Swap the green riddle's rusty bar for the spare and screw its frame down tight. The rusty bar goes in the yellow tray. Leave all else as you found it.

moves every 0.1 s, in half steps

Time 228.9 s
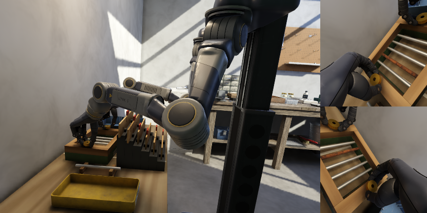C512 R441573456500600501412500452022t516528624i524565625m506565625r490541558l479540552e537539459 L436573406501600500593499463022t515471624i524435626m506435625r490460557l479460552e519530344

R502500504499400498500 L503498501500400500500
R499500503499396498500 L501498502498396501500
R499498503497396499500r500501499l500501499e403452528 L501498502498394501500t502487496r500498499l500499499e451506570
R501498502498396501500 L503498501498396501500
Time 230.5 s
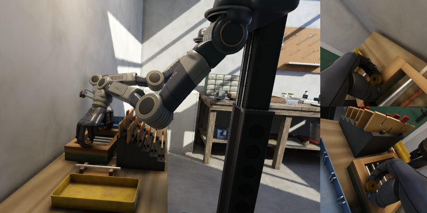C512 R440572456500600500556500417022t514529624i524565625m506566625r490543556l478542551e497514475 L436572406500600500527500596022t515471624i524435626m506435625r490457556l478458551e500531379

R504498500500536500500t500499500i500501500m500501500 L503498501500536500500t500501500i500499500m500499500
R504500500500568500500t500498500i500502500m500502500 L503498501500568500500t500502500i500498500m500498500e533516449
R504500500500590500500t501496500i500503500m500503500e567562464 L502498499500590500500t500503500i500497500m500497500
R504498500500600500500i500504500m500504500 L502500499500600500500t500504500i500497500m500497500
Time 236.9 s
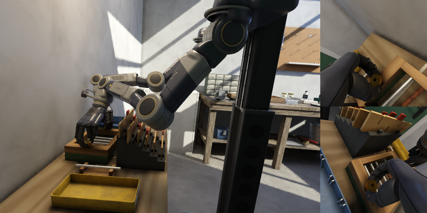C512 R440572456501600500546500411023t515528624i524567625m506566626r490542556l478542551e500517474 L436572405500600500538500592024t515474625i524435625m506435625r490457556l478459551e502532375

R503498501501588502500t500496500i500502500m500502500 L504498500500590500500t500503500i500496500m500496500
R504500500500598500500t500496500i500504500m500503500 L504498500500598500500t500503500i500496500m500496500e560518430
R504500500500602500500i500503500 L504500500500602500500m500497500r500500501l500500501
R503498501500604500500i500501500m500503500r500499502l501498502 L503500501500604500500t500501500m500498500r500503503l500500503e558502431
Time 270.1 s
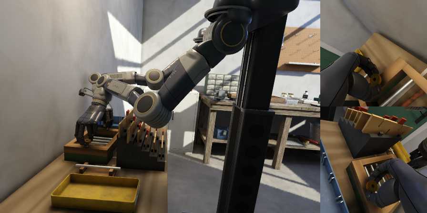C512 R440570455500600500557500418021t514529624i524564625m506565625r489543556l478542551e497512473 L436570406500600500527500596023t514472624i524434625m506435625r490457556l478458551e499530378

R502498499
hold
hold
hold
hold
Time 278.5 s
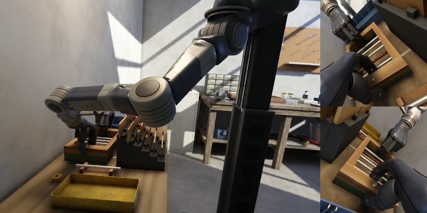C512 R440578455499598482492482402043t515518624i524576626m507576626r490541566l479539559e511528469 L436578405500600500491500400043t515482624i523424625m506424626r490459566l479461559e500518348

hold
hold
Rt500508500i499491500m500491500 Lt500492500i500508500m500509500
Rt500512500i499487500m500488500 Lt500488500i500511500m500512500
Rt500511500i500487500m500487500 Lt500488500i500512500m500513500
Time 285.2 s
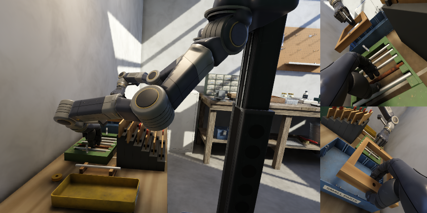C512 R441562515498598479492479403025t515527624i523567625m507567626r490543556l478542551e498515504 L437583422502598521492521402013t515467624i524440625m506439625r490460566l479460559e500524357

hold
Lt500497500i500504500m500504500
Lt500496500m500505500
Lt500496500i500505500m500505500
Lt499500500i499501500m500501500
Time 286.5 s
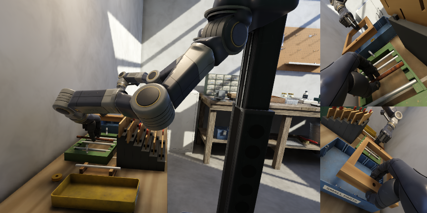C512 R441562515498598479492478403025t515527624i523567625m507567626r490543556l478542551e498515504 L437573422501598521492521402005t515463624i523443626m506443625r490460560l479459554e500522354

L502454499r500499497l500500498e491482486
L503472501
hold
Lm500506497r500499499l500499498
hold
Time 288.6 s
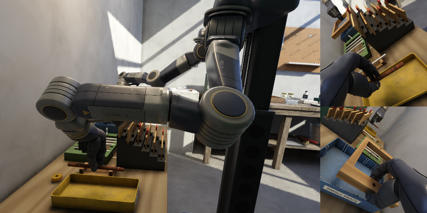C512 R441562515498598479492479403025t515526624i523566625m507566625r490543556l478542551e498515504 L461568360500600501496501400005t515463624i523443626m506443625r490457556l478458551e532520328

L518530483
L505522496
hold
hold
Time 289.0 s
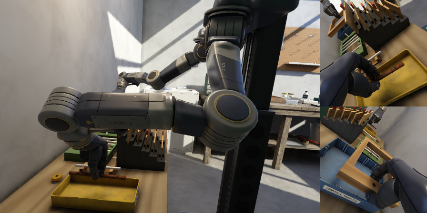C512 R441562515498598479492479403025t515526624i523566625m507566625r490543556l478542551e498515504 L462573358500600500496500400005t515463624i523443626m506443625r490457556l478458551e534521329

hold
L504522503
L503548501
L503556501
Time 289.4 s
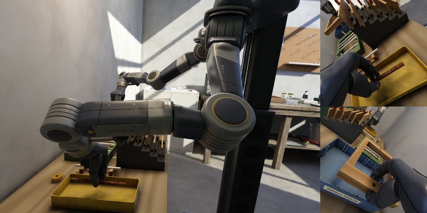C512 R441562515498598479492479403025t515526624i523566625m507566625r490543556l478542551e498515504 L463580358500600500496500400005t515463624i523443626m506443625r490457556l478458551e534523330

L503550501
L503538501e494504507
L503524501498500501500
L503510501
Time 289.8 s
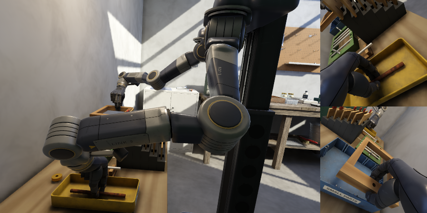C512 R441562515498598479492479403025t515526624i523566625m507566625r490543556l478542551e498515504 L463587358500600500496500400005t515463624i523443626m506443625r490457556l478458551e533525332

hold
hold
Lt500494498i500503499m500503499
Lt499500500i500501500m500501500
Lt500501500i500498500m500499500
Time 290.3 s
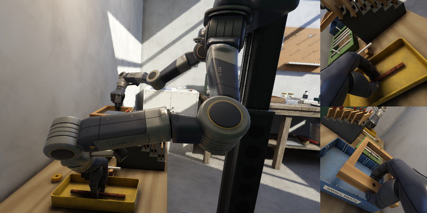C512 R441562515498598479492479403025t515526624i523566625m507566625r490543556l478542551e498515504 L463587358500600500496500400007t515464624i523443626m506443626r490457556l478458551e533525332

Lt500502500i500497500m500497500
Lt500502500i500496500m500496500
hold
Lm500499500
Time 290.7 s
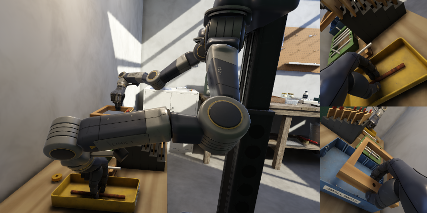C512 R441562515498598479492479403025t515526624i523566625m507566625r490543556l478542551e498515504 L463587358500600500496500400013t514467624i523439626m506439626r490457556l478458551e533525332

hold
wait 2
L502490499
L502472499
L503458501r500501502l500501501
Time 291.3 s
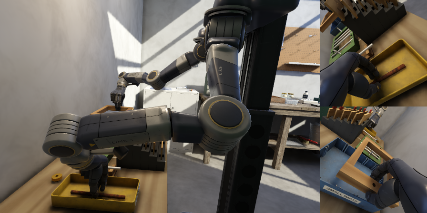C512 R441562515498598479492479403025t515526624i523566625m507566625r490543556l478542551e498515504 L463585358500600500496500400013t514467624i523439626m506439626r490457556l478458551e533524332

L503454501r500502506l500502505
Rt502523493i499486496 L503450501m500499500r500501505l500501504
L501442502r500501503l501501506
L495440518r500502504e489480485
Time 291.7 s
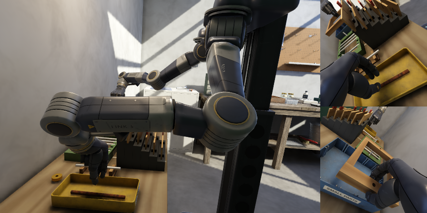C512 R441562515498598479492479403025t515526624i524566625m507566625r490543556l478542551e498515504 L463575358500600500496500400014t514467624i523439626m506439626r490459561l478460555e534522330

L486444546l501501504
L479458572l500500502
L472480591500498500500t501501500r500500502
L469502594r500499501e453506522
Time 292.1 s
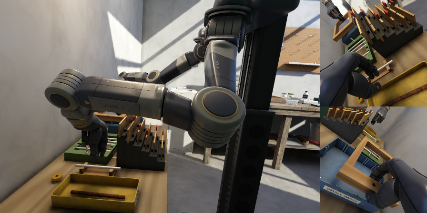C512 R441562515498598479492479403025t515526624i524566626m507566625r490543556l478542551e498515504 L458565372500600499497499400014t515467624i523439626m506438626r490461565l478461559e527521330

L471516589r500499501e454506524
L482528564r500499501e466508522
L494538529
L503532505
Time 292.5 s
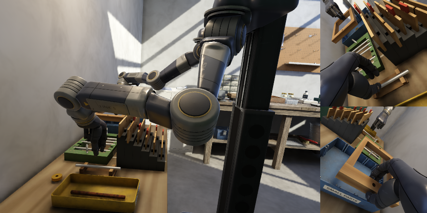C512 R441562515498598479492479403025t515526624i524566626m507566625r490543556l478542551e498515504 L453571386500600499497499400015t515468624i523439626m506438626r490460566l478461559e521522335

L504516498
hold
hold
hold
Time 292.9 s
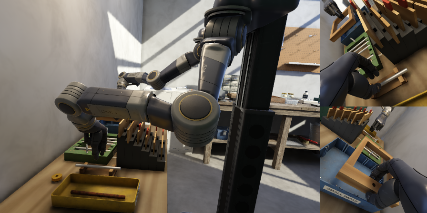C512 R441562515498598479492479403025t515526624i524566626m507566625r490543556l478542551e498515504 L453573386500600500497500400015t515468624i523439626m506438626r490460566l478461559e521523335

L500518500t500505500i500495500m500496500
L500538500500498500500
L503542501
L502534499
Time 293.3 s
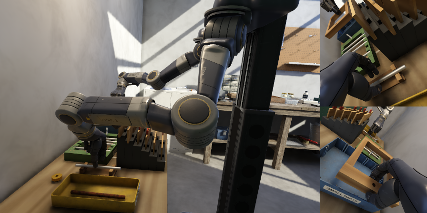C512 R441562515498598479492479403025t515526624i524566626m507566625r490543556l478542551e498515504 L453580386500600500498500400023t515473624i523434626m506434626r490460566l478461559e522525337

L502526499
L503520501
Rt504524493 L503510501
hold
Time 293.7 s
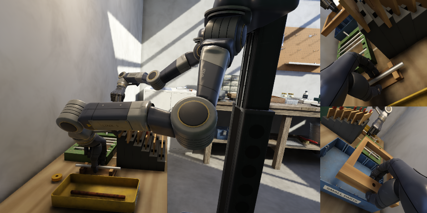C512 R441562515498598479492479403025t515526624i524566626m507566625r490543556l478542551e498515504 L453584386500600500498500400024t515473624i523434626m506434626r490460566l478461559e522527339

hold
Lt500495500i500505500m500505500
Li500506500m500506500
Lt500495500i500506500m500506500
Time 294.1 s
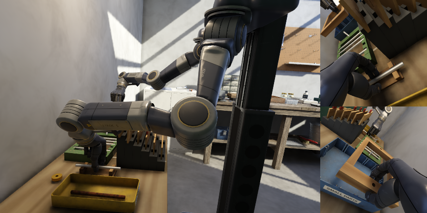C512 R441562515498598479492479403025t516526624i524566626m507566625r490543556l478542551e498515504 L453584386500600500498500400015t515469624i523439626m506439626r490460566l478461559e522527339

Lt500496500i500506500m500506500
Lt500496500i500506500m500506500
Lt500496500i500506499m500506499
Lt499500500i500505499m500501499
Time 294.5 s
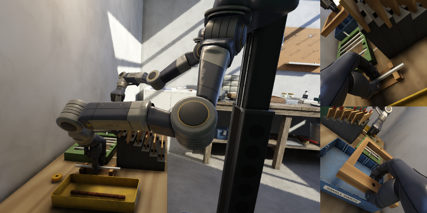C512 R441562515498598479492479403025t516526624i524566626m507566625r490543556l478542551e498515504 L453584386500600500498500400007t515466625i524444626m507444626r490460566l478461559e522527339

Lt500494498i500503499m500503498r500500499
Lt501488496i499505498m499505497r500500497l501500498
Lt502484494i498506497m499507497
L503496501t501485495r500500497l501499497
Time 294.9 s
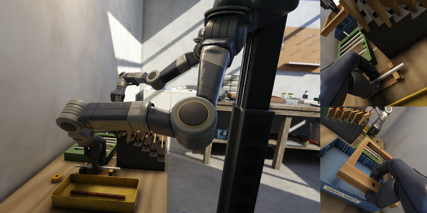C512 R441562515498598479492479403025t516526624i524566626m507566625r490543556l478542551e498515504 L453584386500600500498500400006t515465624i524445625m506444625r490460564l479461558e522527339

L503484501i498507497r500500497
L500468500i499508497m500507497r500500497l501500498
L482448500504500500500r500500497l500500498e473476489
L460434504507502501500
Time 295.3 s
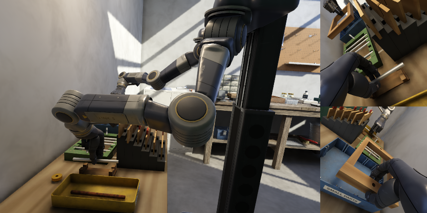C512 R441562515498598479492479403025t516526624i524566626m507566625r490543556l478542551e498515504 L450576386500600502498502400005t515465624i524445625m507444625r490460560l479460555e520524337

L439438516511504499500r500499497l500500498
L429450531515506499500
L448468564515504499500r500499498l500499498
L475484593513502500500e455494537
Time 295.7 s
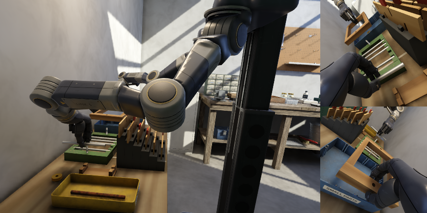C512 R441562515498598479492479403025t516526624i524566626m507566625r490543556l478542551e498515504 L437567397501599512494512401005t515465624i524445625m507444625r490459557l478459552e506518342

L495492606512504501500
L503498605509502500500t502486495i498507498r500499499l500499499
L504516593509502500500
L502536574509502500500
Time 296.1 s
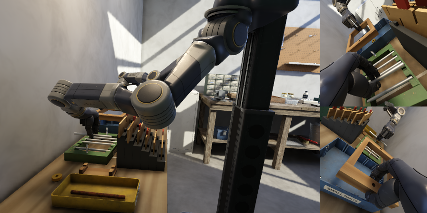C512 R441562515498598479492478403025t516526624i524566626m507566625r490543556l478542551e498515504 L437569419502598519492519402005t516465624i524445626m507444625r490458556l478458551e500520351

L503546543r499499499
L504544514
L504526498e498502505
hold
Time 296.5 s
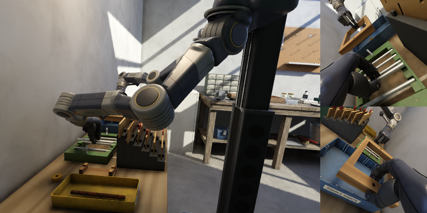C512 R441562515498598479492479403025t516526624i524566626m507566625r490543556l478542551e498515504 L437577423502598520492520402005t516465624i524445626m507445625r490457556l478458551e500523355

Rt502524493
hold
L502500499
L501508502
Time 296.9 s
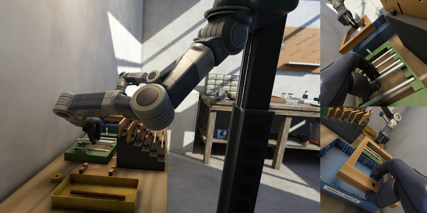C512 R441562515498598479492478403025t515526624i524566626m507566625r490543556l478542551e498515504 L437577422502598520492521402005t516465624i524445626m507445625r490457556l478458551e500523355

L502514504501498502500
L504514503
L503512501
L502510499
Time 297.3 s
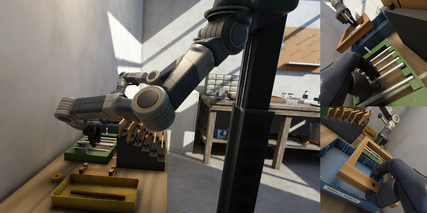C512 R441562515498598479492479403025t515526624i524566626m507566625r490543556l478542551e498515504 L437581423501598521493521402005t516465624i524445626m507445625r490457556l478458551e500524356

L502510499
L502510499
L503508501
L504504500
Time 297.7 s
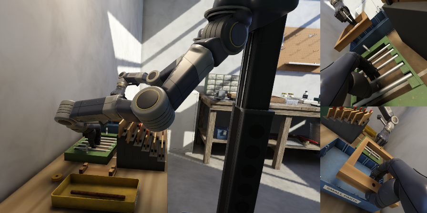C512 R441562515498598479492479403025t515526624i524566626m507566625r490543556l478542551e498515504 L437583423501598521493521402005t516465624i524445626m507445625r490457556l478458551e500524357

hold
hold
hold
L502500499t501493498i499504499m499503499
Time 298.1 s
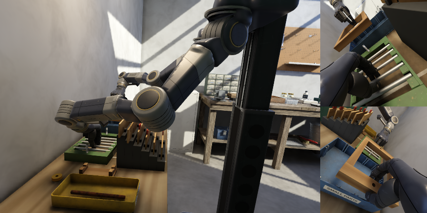C512 R441562515498598479492478403025t515526624i524566626m507566625r490543556l478542551e498515504 L437583423501598521493521402005t516465624i524445626m507444625r490457556l478458551e500525357

Lt500501500i500501500m500501500
Lt500502500i500499500m500499500
Lt500503500i500497500m500497500
Lt500502500
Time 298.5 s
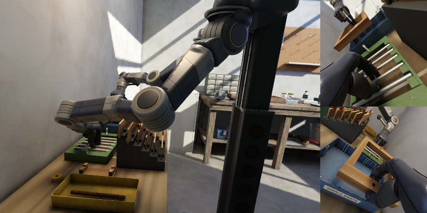C512 R441562515498598479492478403025t515526624i524566626m507566625r490543556l478542551e498515504 L437583423501598521493521402010t516467624i524442626m507442626r490457556l478458551e500525357

Li500497500
Lt500502500m500499500
hold
L502494499t500502500
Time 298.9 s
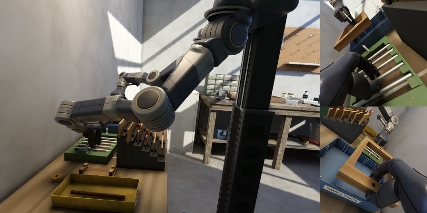C512 R441562515498598479492478403025t515526624i524566626m507566625r490543556l478542551e498515504 L437583423501598521493521402012t516468624i524440626m507441626r490457556l478458551e500525357

L502484499t500503501
L504470498
L504456498t500498500i500498499m500498499r500500503l501502503
L502450499m500498500r500501504l500501503
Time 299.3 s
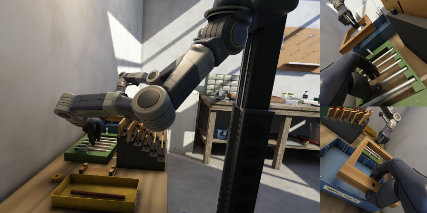C512 R441562515498598479492478403025t515526624i524566626m507566625r490543556l478542551e498515504 L437578423501598521493521402015t515470625i524440626m507440625r490457557l478459552e500524356

L503454501i500499500r500502507l501502505e490484489
L502468499r500501504l500501503e491486491
Lr500499503l500500503
Lr500500502l500500502
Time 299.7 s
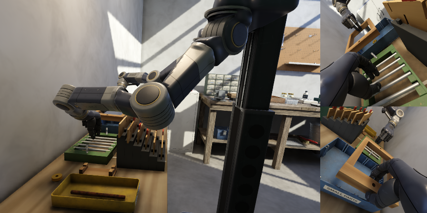C512 R441562515498598479492478403025t515526624i524566626m507566625r490543556l478542551e498515504 L437571423501598521493521402014t516467624i524439626m507439626r490459563l478460557e500522353

Lr500500502
Ll501500501
R503496488 L504486500t499509501i500492500m500492500r500500502l501500501
R503498468 L504466500t499515501i500485500m500485500
R501500442 L500446491498500501500t500513500r500501501l500501501
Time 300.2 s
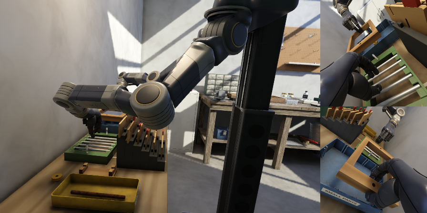C512 R441562512498598478492478403025t515526624i524566626m507566625r490543556l478542551e498516501 L437568423501598521493521402029t515475625i524431626m507431626r490459566l479460559e500521353

R503500421 L501430478496500500500
R502500411 L500438458487500500500e486462471
R502500406e511514435 L499464436476502500500t500501500e487458468
R500500407497500499500 L499484432474502501500e493466475
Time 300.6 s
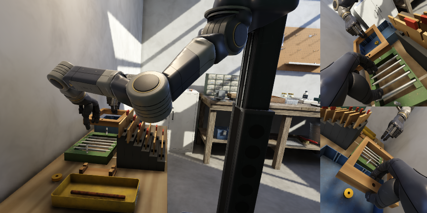C512 R441563496498598479492479403025t515526624i524566626m507566625r490543556l478542551e501521487 L437556416501599513493513401043t515482624i524424626m507424626r490460566l478461560e498514346

R500500407 L499494445480500500500e496476482
R501500409 L500496467487500501500
R501500409
R502502411
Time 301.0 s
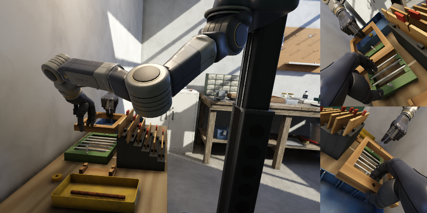C512 R440563472499598479492479403025t515526624i524566626m507566625r490543556l478542551e506524474 L436555405500600500492500400044t515482625i524424626m507424626r490460566l478461560e498511343

R501500413
R501502427
R501508451
R503508474497500499500
